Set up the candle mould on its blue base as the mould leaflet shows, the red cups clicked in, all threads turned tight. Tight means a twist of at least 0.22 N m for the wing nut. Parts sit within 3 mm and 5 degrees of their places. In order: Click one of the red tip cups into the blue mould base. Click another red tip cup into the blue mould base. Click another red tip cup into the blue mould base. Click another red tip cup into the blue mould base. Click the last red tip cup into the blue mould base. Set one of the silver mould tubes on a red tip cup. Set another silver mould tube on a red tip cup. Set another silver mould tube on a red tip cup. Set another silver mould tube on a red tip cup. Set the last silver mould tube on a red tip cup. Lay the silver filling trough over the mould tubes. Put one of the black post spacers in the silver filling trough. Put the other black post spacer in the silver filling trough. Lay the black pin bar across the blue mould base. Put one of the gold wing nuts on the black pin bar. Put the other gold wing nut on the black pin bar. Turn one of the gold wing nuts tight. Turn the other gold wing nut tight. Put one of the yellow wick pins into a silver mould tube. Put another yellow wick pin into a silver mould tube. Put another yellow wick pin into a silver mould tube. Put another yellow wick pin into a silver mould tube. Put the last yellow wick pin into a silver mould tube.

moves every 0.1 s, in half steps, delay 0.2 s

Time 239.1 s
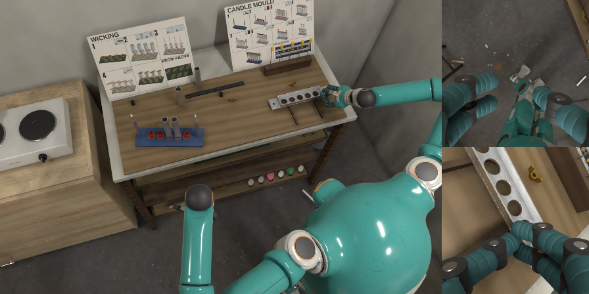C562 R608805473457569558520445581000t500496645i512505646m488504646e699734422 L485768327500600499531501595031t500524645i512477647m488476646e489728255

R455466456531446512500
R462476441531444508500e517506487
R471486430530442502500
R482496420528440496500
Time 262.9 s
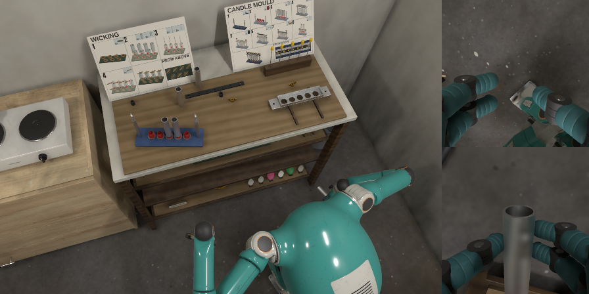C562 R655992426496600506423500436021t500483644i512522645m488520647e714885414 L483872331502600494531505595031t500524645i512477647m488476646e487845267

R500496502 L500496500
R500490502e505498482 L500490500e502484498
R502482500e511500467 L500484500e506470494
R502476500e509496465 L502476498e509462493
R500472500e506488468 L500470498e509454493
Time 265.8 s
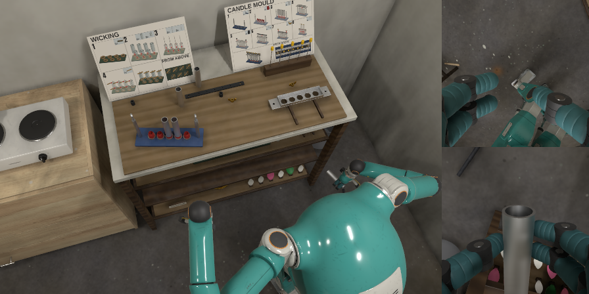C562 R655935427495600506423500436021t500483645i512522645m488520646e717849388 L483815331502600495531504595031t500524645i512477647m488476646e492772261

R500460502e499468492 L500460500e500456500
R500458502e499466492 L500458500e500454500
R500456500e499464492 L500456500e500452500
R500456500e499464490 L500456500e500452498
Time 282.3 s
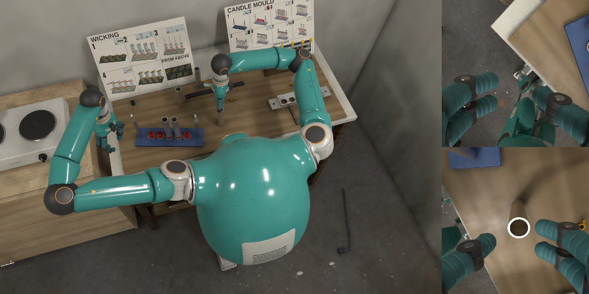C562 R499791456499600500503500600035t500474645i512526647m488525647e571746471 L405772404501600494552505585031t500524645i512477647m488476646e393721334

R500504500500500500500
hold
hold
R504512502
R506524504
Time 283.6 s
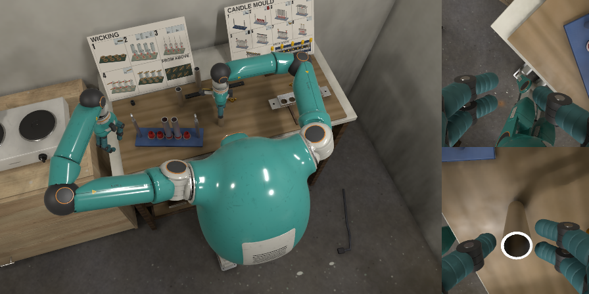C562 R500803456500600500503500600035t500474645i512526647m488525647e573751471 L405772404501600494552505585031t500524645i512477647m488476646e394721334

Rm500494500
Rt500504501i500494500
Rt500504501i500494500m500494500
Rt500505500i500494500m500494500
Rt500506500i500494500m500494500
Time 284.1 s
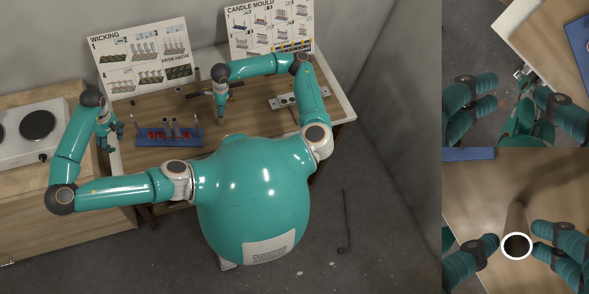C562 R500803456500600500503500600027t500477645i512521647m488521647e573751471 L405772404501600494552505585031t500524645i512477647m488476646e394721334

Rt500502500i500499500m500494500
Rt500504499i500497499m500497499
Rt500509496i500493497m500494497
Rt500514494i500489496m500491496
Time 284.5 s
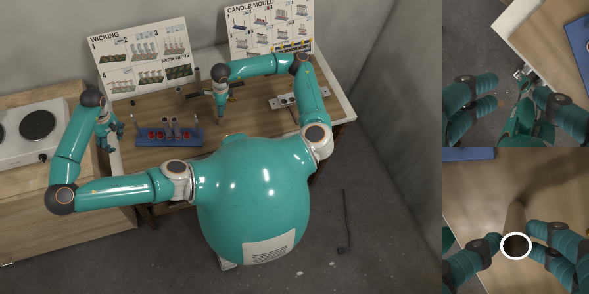C562 R500803456500600500503500600020t500480647i512518647m488516648e573751471 L405772404501600494552505585031t500524645i512477647m488476646e394721334

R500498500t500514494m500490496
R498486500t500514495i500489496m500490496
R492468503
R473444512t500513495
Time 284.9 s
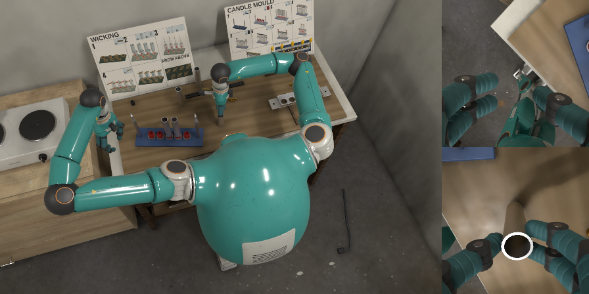C562 R500802456500600500503500600017t500482645i512517647m488516647e572751471 L405772404501600494552505585031t500524645i512477647m488476646e394721334

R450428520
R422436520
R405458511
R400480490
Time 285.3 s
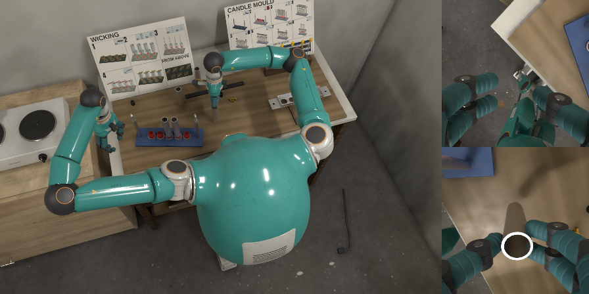C562 R492790460500600500503500600017t500482645i512517647m488515646e567745471 L405772404501600494552505585031t500524645i512477647m488476646e394721334

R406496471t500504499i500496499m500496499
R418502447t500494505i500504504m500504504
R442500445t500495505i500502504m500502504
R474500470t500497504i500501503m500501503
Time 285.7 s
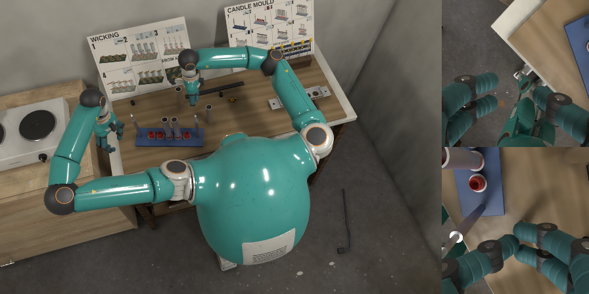C562 R471786456501600499503500600000t500495641i512506643m488506643e546740465 L405772404501600494552505585031t500524645i512477647m488476646e394721334

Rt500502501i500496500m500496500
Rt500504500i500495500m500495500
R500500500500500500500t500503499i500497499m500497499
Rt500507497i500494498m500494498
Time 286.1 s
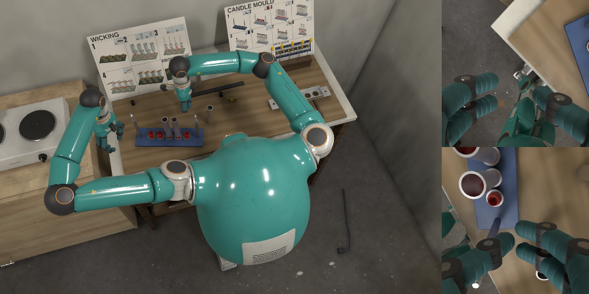C562 R466786450500600500503500600000t500492645i512506647m488506646e539740461 L405772404501600494552505585031t500524645i512477647m488476646e394721334

R500494500t500507496i500495497m500495497
R504476502t500498499i500503499m500503499
R514460505t500485501i500515501m500515501
R533454511t500479502i500520501m500520501e534458507
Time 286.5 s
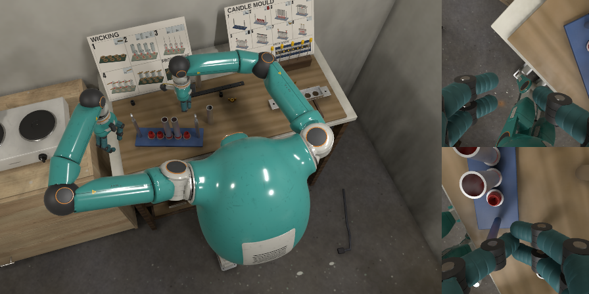C562 R466785450500600500503500600000t500495644i512504646m488503646e539739461 L405772404501600494552505585031t500524645i512477647m488476646e394721334

R555466518i500518501m500519501e555460516
R572494528
R580532532t500496500
R570562530
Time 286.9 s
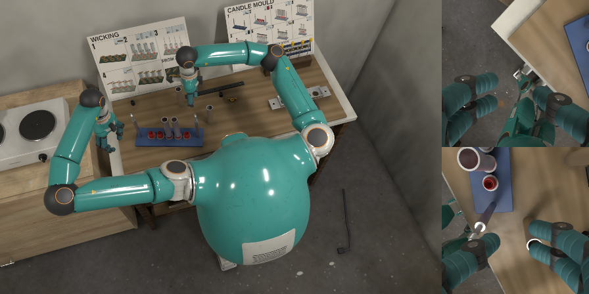C562 R475777453500600501503499600029t500476646i512522646m488522646e545732462 L405772404501600494552505585031t500524645i512477647m488476646e394721334

R551576520
R527562510
R510538503500500500500
R502518500
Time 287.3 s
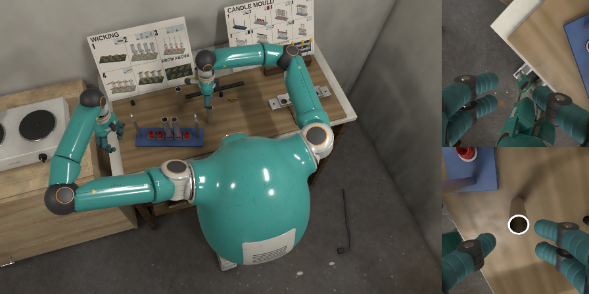C562 R488790459500600500503500600035t500474646i512525646m488526646e561739469 L405772404501600494552505585031t500524645i512477647m488476646e394721334

hold
hold
R500512502
R498524502
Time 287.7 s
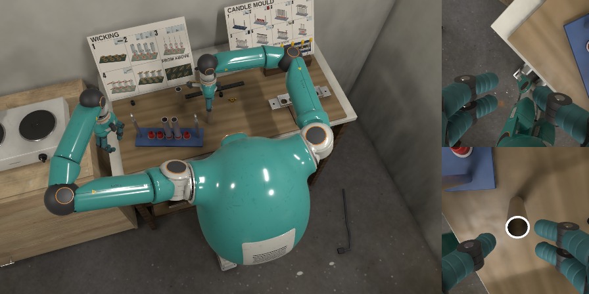C562 R489794459500600500503500600035t500474646i512525646m488526646e562742469 L405772404501600494552505585031t500524645i512477647m488476646e394721334

R498534502
R498536502
R500534500
R500526500
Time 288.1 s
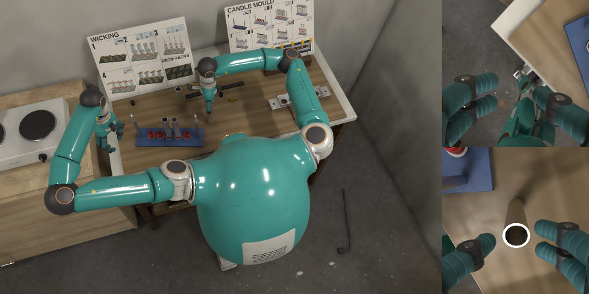C562 R488799459500600500503500600035t500474646i512525646m488526646e562745470 L405772404501600494552505585031t500524645i512477647m488476646e394721334

R500514500
hold
hold
hold
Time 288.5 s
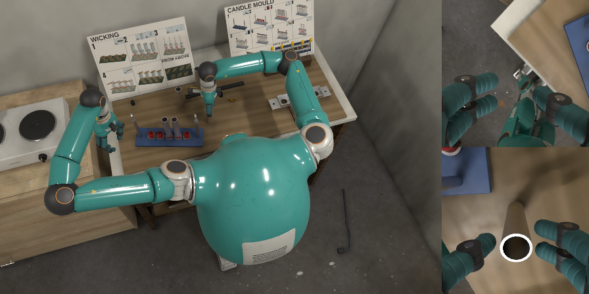C562 R488804459500600500503500600035t500474646i512525646m488526646e562748470 L405772404501600494552505585031t500524645i512477647m488476646e394721334

Rt500505500i500496500m500496500
hold
Rt500505500i500496500m500496500
Rt500505500i500496500m500496500
Rt500505500i500496500m500496500
Rt500505500i500496500m500496500
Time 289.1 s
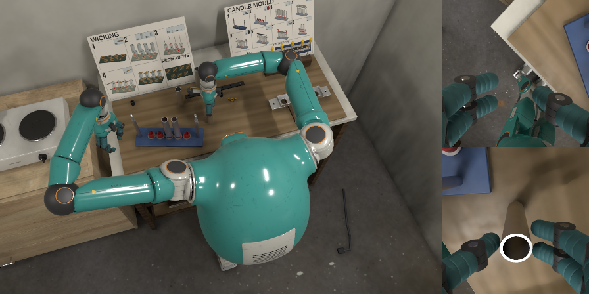C562 R488804459500600500503500600027t500478646i512522646m488522646e562748470 L405772404501600494552505585031t500524645i512477647m488476646e394721334

Rt500503500i500495500m500496500
Rt500500499i500501500m500496500
Rt500500499i500501500m500495500
Rt500506498i500496499m500498499
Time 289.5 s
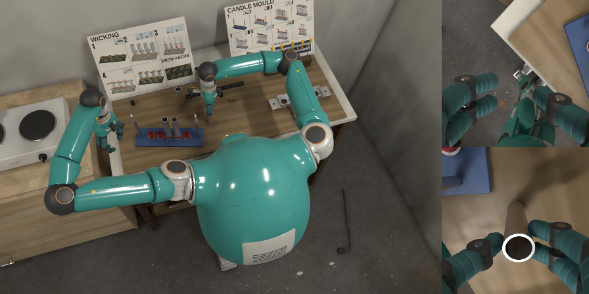C562 R488804459500600500503500600020t500482646i512519647m488519646e562748470 L405772404501600494552505585031t500524645i512477647m488476646e394721334

Rt500513496i500490497m500494498
Rt500514495m500494497
Rt500514495i500489497m500491497
R500496500i500488496m500490496
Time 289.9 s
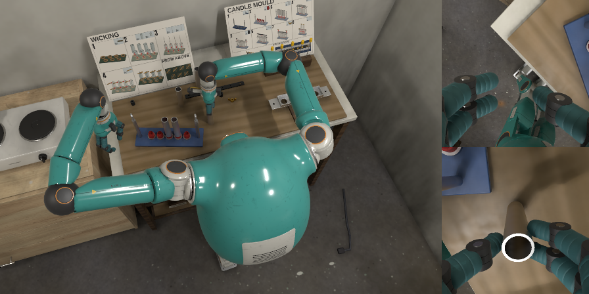C562 R488804459500600500503500600018t500483645i512519647m488517647e562748470 L405772404501600494552505585031t500524645i512477647m488476646e394721334

R498488500t500514495
R496476502i500487495
R477456508t500514494m500490496
R451430516
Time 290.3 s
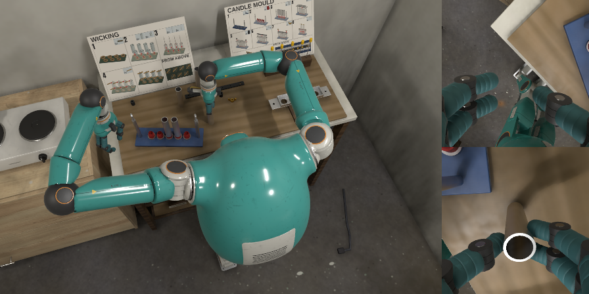C562 R488803459500600500503500600017t500484645i512519647m488517646e562747470 L405772404501600494552505585031t500524645i512477647m488476646e394721334

R427430510t500515494
R410452493i500487495m500490496
R412476465t500516493i500486495m500489496
R431490436t500518492i500484494m500487495
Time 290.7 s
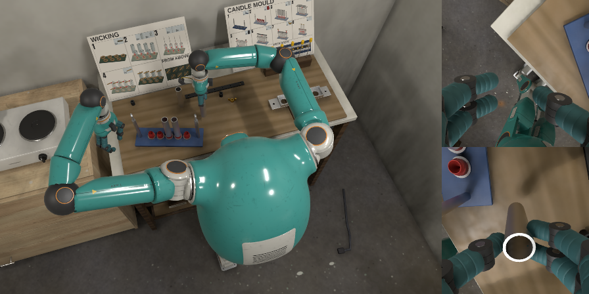C562 R479790462500600500503500600016t500484645i512518647m488516646e553740467 L405772404501600494552505585031t500524645i512477647m488476646e394721334

R455498428
R477500440
R491500461
R497500482i500482493m500492497
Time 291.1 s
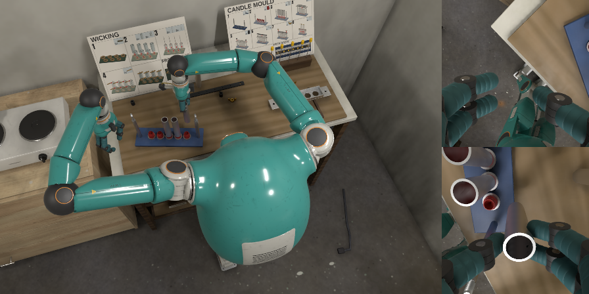C562 R464787450500600500503500600016t500484645i512519647m488515645e537738459 L405772404501600494552505585031t500524645i512477647m488476646e394721334

R498500494
hold
hold
hold
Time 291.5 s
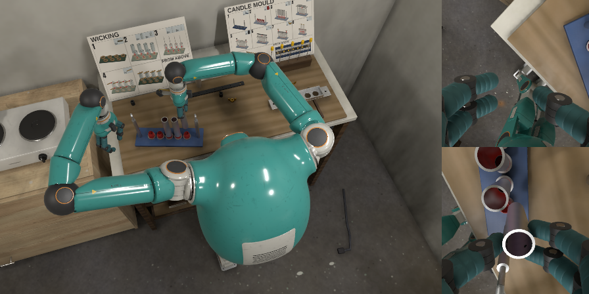C562 R462787445500600500503500600015t500484645i512519647m488513645e535737458 L405772404501600494552505585031t500524645i512477647m488476646e394721334

R505510486500500504500
R510522473502500506500
R512526475502500506500
R507522485502500504500
R502518494
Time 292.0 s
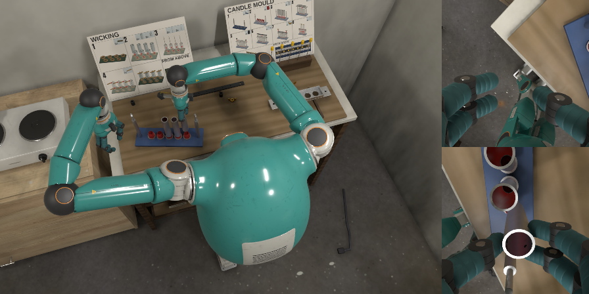C562 R463789442497600501503499600015t500484645i512519647m488513645e537739459 L405772404501600494552505585031t500524645i512477647m488476646e394721334

R500514498
R500514498
R500516500
R500514500
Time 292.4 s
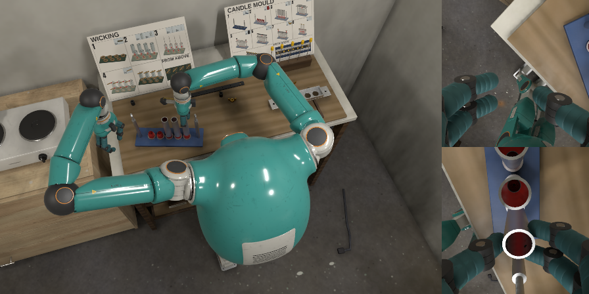C562 R464793440496600502503499600015t500484645i512519647m488513645e538741460 L405772404501600494552505585031t500524645i512477647m488476646e394721334

R500512500
Rt500519492m500493498
hold
hold
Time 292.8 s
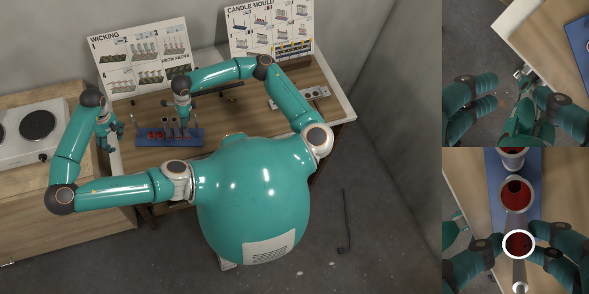C562 R464796440495600502503499600015t500484645i512519647m488513645e538742461 L405772404501600494552505585031t500524645i512477647m488476646e394721334

Rt500509496i500490497m500496499 Lt500502500i500498500m500498500
Rt500499500i500499500m500499500
Rt500498500i500501500m500501500
Rt500497500i500503500m500503500
R500504500t500497500i500504500m500504500
Rt500492500i500507500m500509501
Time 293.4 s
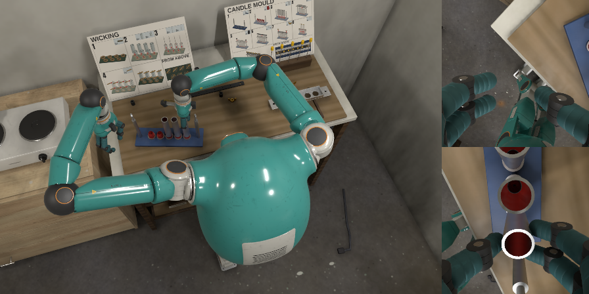C562 R464796440496600502503498600019t500482645i512521647m488514645e538742461 L405772404501600494552505585034t500526645i512475647m488475647e394721334

Ri500505500m500509501
Ri500502500
hold
Rm500502501
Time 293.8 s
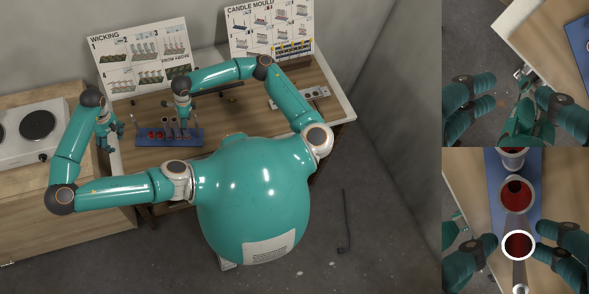C562 R464797440496600502503499600033t500475646i512527647m488522646e538743461 L405772404501600494552505585035t500526645i512475647m488474647e394721334

L505502508
L514502521
R500490500 L528504546
R500474502 L544508576502500500500
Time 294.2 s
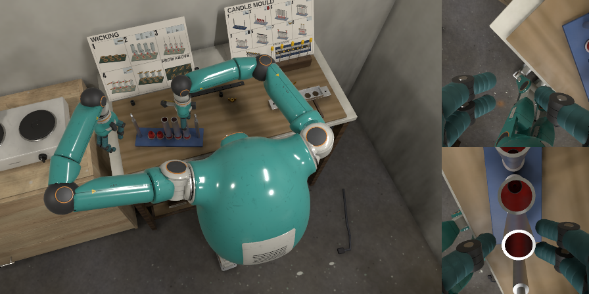C562 R464797440496600502503499600035t500474646i512526647m488525647e538743461 L406772405501600494552505585035t500526645i512475647m488474647e393722335

R510444505 L557512597
R530412506 L564512605504500500500
R555398512 L568510608e495550646
R585404519 L570510608504502500500e513534639
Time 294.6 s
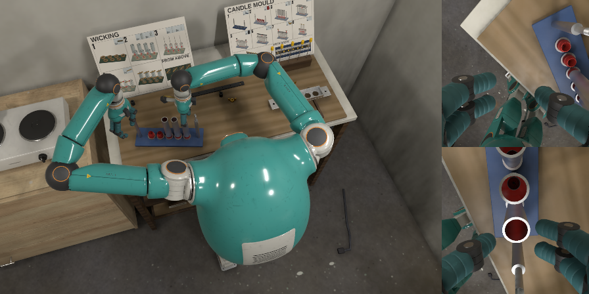C562 R465788440496600502503499600035t500474646i512526647m488525647e539739461 L416774422501600494552504585035t500526645i512475647m488474647e386730355

R609428522498502498500e596458524 L570512608e528514627
R622456528e619458521 L568512608e541500616
R630478528e629474516 L566510607504500500500e550492606
R632496528498502498500 L566514607504500500500e556500603
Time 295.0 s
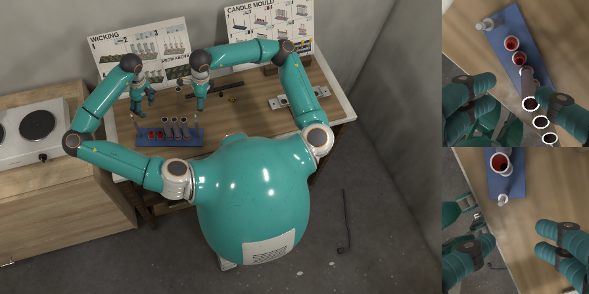C562 R485770445496600501504499600035t500473646i512526647m488525647e554729465 L430776446501600496553503585035t500526645i512475647m488474647e388738386

R632500530 L566514607506500500500
R632504530500502496500 L566520607
R632502530 L559534595
R632502530e635512464 L548558576504502500500
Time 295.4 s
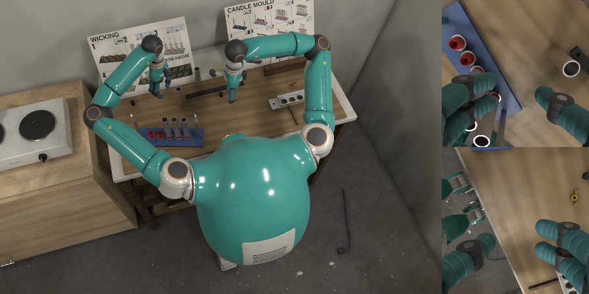C562 R517768452496600501506499600035t500473646i512526647m488525647e590728467 L446780472500600498552501585035t500526645i512475647m488474647e405738414

R632502528498502496500e632510450 L530562550
R630500528e627508436 L512550525
R630500528e620506421 L501530508
R630502528e607504412
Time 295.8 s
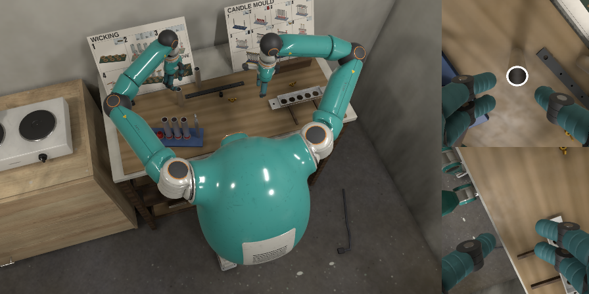C562 R542768457497600501506499600035t500473646i512526647m488525647e612730460 L454790484500600499553501585035t500526645i512475647m488474646e413743422

R632500530498502496500e596496403
R632500530
R628500530 L500500500
R624500528500502498500
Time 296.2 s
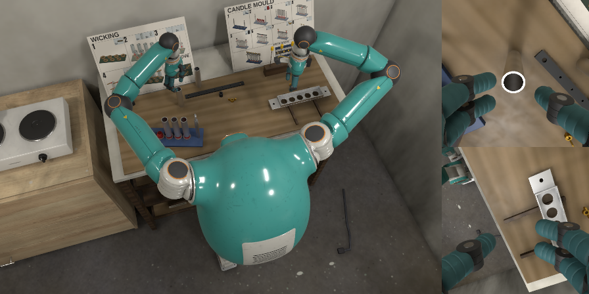C562 R571768464498600500507500600035t500473646i512526647m488525647e637730441 L454793484500600500553500585035t500526645i512475647m488474647e413745423

R604500524502502496500
R573500518
R539500509500500498500
R514500503
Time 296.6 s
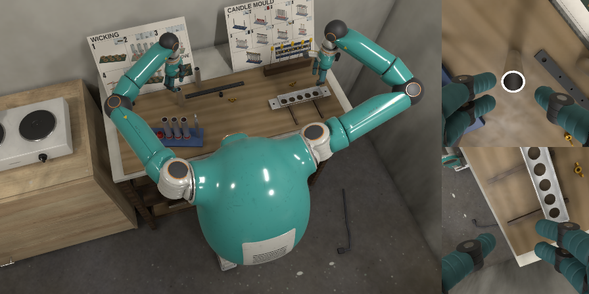C562 R596768469499600500509500600035t500473646i512526647m488525647e648727420 L454793484500600500553500585035t500526645i512475647m488474646e413745423

R502500502
hold
hold
L500512498
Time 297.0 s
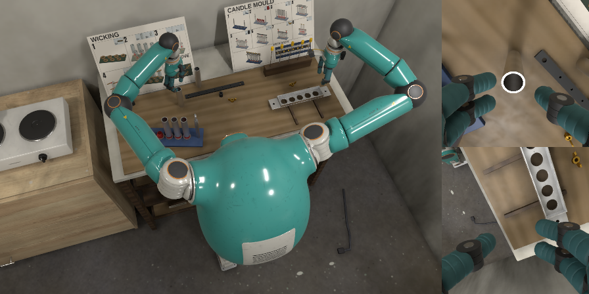C562 R599768470500600500509500600035t500473646i512526647m488525647e649727417 L454793484500600500553500585035t500526645i512475647m488474647e413745423

L500524498
L500534498
L500534500
L500532500
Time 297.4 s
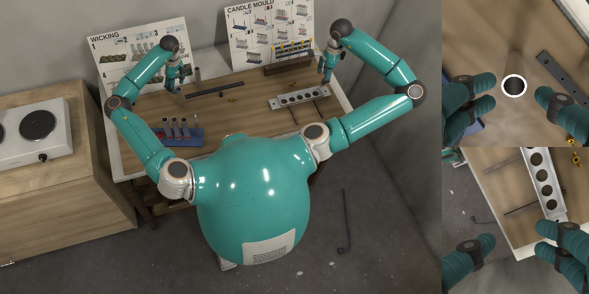C562 R599768470500600500509500600035t500473646i512526647m488525647e649727417 L454796484500600500553500585035t500526645i512475647m488474647e412746423

L500526500
L500516500
hold
hold
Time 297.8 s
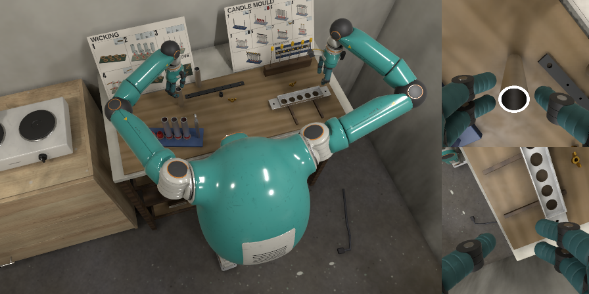C562 R599768470500600500509500600035t500473646i512526647m488525647e649727417 L454803484500600500553500585035t500526645i512475647m488474647e412749423

hold
Lt500495500i500505500m500505500
hold
Lt500495500i500505500
Lt500495500i500505500m500505500
Lt500495500i500505500m500505500
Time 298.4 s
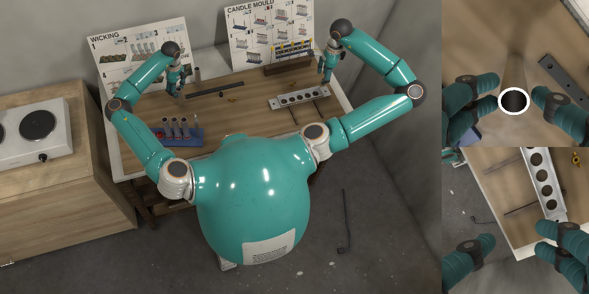C562 R599768470500600500509500600035t500473646i512526647m488525647e649727417 L454803484500600500553500585027t500522645i512479647m488478647e412750423

Lt500495500i500505500m500505500
Lt500500499i500506500m500502500
Lt500496498i500503499m500503499
Lt500488495i500508497m500508497
Lt500481493i500511495m500512495
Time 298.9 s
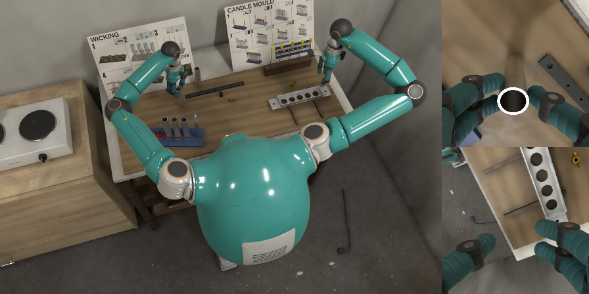C562 R599768470500600500509500600035t500473646i512526647m488525647e649727417 L454803484500600500553500585020t500519646i512483647m488482647e412750423

L500498500t500486495i500509496m500510496
L500496500i500510496
L498486498
L498474496
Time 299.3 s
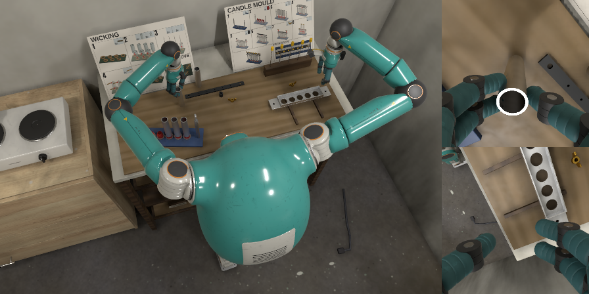C562 R599768470500600500509500600035t500473646i512526647m488525647e649727417 L454803484500600500553500585017t500517645i512484647m488482646e412750423

L489452481
L473426456
L453426428
L439454405t500487495m500511496
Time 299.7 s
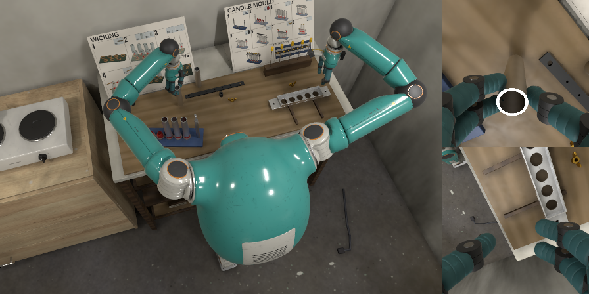C562 R599768470500600500509500600035t500473646i512526647m488525647e649727417 L453797482500600500553500585017t500517645i512484646m488482646e411747421

L430480390t500485494i500511496m500513496
L428494388t500483493i500512495m500515495
L432500390t500482492i500513495
L434502395m500516494
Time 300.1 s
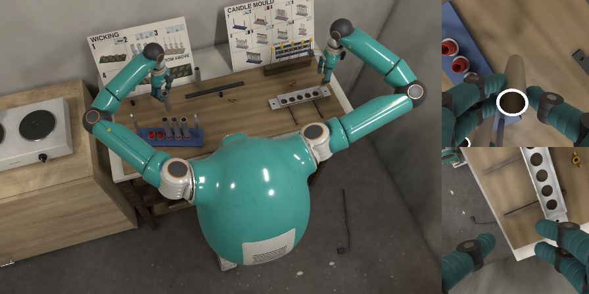C562 R599768470500600500509500600035t500473646i512526647m488525647e649727417 L441786463500600501553499585016t500517645i512485646m488482646e397741404

L445500411
L462500441
L480502468
L493500487
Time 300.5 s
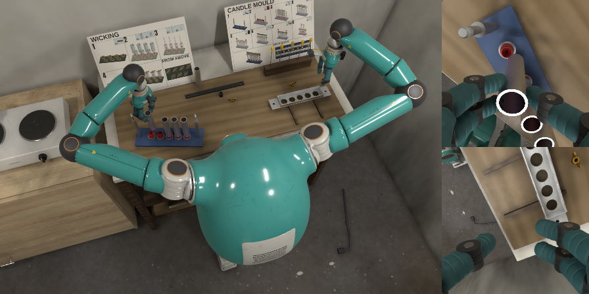C562 R599768470500600500509500600035t500473646i512526647m488525647e649727417 L427786441500600501553499585016t500517645i512485646m488482646e386738379

L498500496
hold
hold
L499510516496500500500
